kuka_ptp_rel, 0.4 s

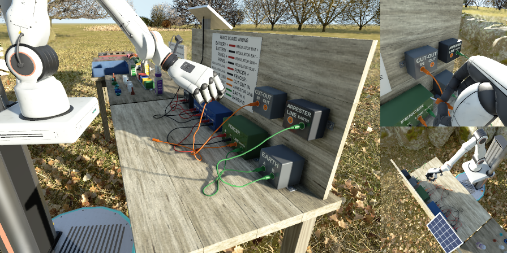R joints 1 9 133 47 -20 14, 660 -18 236, 46 28 -84, 67 -73 12, 0, tips 26 53 155, 26 78 157, 9 64 89, -14 61 79, -31 59 72. Torso joints 591. Base. Camera 520 -806 495, 6 91 -42, 100 -7 0

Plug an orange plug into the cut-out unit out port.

PTP_REL {A1 -0.26, A2 3.84, A3 -7.14, A4 31.98, A5 -1.09, A6 -24.37}
GRIP(0.4)
